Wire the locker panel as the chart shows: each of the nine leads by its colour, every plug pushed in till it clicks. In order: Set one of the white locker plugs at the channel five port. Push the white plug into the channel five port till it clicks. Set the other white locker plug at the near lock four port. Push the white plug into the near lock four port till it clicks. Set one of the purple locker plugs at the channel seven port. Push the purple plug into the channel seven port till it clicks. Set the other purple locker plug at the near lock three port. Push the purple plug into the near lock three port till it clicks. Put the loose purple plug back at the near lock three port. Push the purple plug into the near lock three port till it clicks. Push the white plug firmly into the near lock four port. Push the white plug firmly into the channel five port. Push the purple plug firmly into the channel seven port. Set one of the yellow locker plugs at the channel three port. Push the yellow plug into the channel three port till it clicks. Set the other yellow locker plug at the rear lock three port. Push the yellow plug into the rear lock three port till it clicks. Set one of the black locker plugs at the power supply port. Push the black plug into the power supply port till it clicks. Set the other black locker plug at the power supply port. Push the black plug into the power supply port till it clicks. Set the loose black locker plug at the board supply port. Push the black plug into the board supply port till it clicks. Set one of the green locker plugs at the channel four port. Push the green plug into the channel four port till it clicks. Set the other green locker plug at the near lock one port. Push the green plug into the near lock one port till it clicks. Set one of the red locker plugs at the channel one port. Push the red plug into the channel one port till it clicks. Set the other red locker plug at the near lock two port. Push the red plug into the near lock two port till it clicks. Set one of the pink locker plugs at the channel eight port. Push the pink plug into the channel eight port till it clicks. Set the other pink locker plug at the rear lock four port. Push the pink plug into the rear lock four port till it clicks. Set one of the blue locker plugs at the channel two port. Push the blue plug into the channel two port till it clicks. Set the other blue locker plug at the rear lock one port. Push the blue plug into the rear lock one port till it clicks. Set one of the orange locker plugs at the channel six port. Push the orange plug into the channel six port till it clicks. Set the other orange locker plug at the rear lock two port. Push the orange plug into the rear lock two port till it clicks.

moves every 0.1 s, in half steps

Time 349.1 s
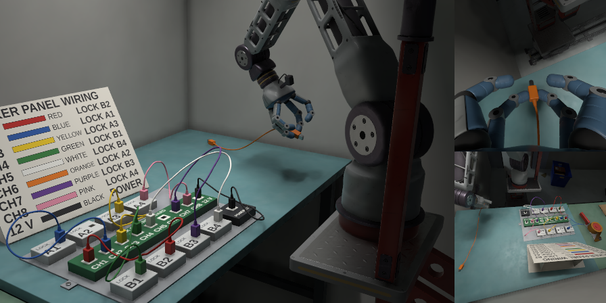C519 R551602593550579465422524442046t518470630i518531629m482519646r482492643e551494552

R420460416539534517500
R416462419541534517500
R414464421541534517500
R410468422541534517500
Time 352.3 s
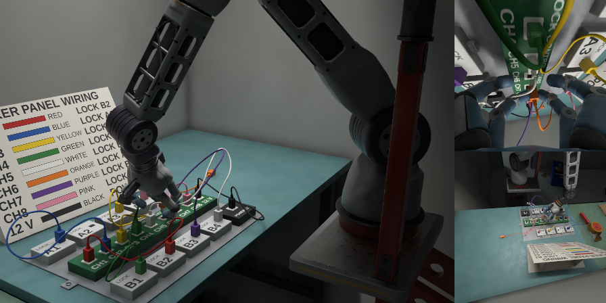C519 R465626513513586549413487547046t518470630i518531629m482519646r482492643e510494485

hold
hold
hold
hold
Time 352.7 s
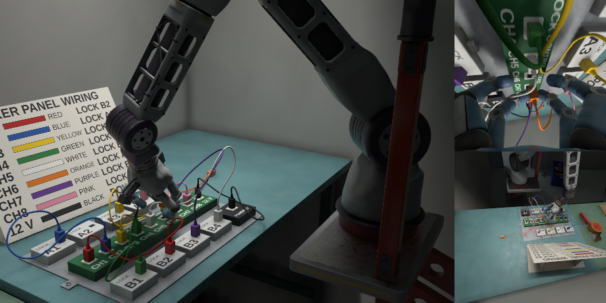C519 R465626513513586549413487547046t518470630i518531629m482519646r482492643e510494485

hold
hold
hold
hold
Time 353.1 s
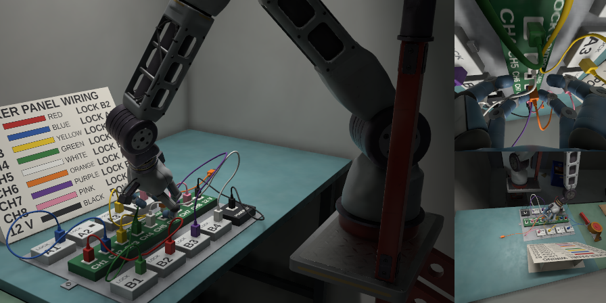C519 R465626513513586549413487547046t518470630i518531629m482519646r482492643e510494485

hold
hold
hold
hold
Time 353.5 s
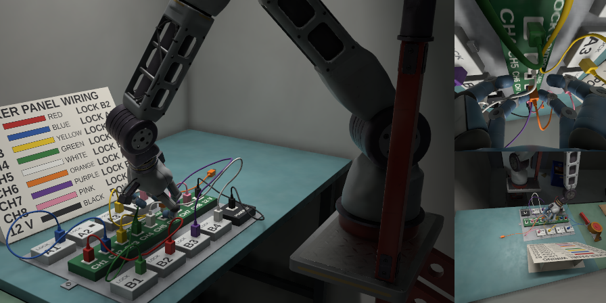C519 R465626513513586549413487547046t518470630i518531629m482519646r482492643e510494485

hold
hold
hold
hold
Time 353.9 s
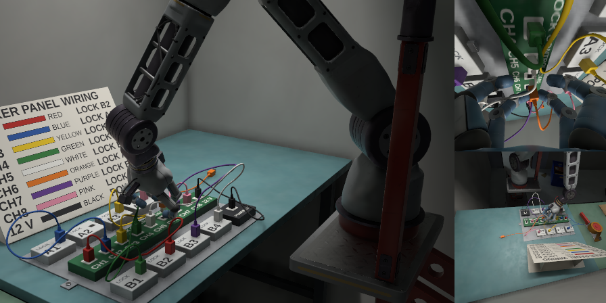C519 R465626513513586549413487547046t518470630i518531629m482519646r482492643e510494485

hold
hold
Rm500492500r500513493
Rm500487495
Rm500486495r500512494
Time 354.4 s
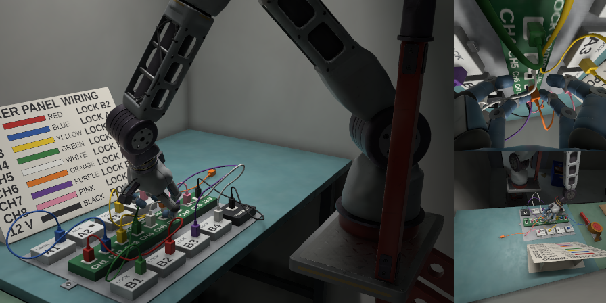C519 R465626513513586549413487547046t518470630i518531629m482520647r482494641e510494485

Rr500509495
hold
hold
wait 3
R502506500503494506500
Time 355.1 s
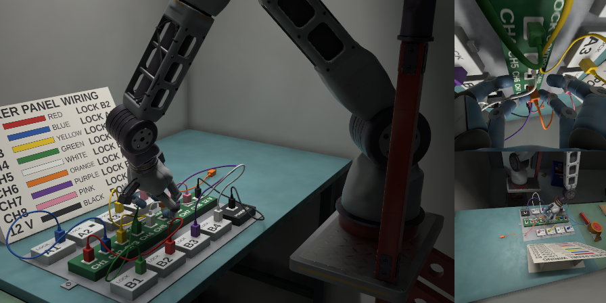C519 R465626513513586549413487547046t518470630i518531629m482520647r482493641e510494485

R504510499508488511500
R502512498505490509500
R500516498
R500516500
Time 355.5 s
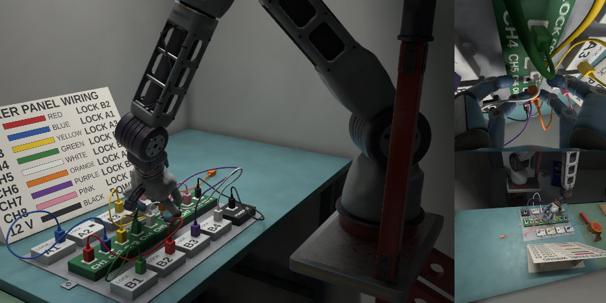C519 R465629513505585553411480541046t518470630i518531629m482520647r482493641e510494483

R502516500
R502516502
R500516502
R500512502
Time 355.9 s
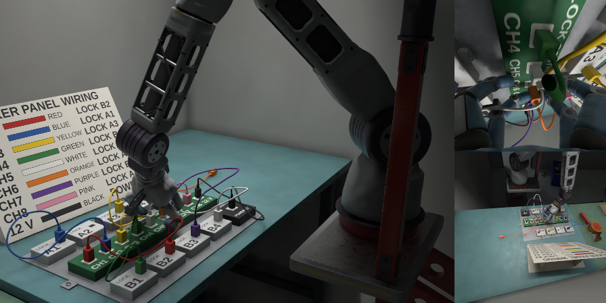C519 R466632513505585553411480541046t518470630i518531629m482520647r482493641e508496483

hold
hold
hold
hold
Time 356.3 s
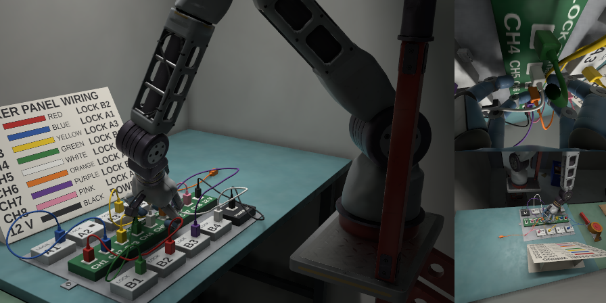C519 R466632513506585553411480541046t518470629i518531629m482520646r482493641e508496483

hold
hold
Rm500500499r500496502
Rm500506500r500493500
Rm500509500r500494499
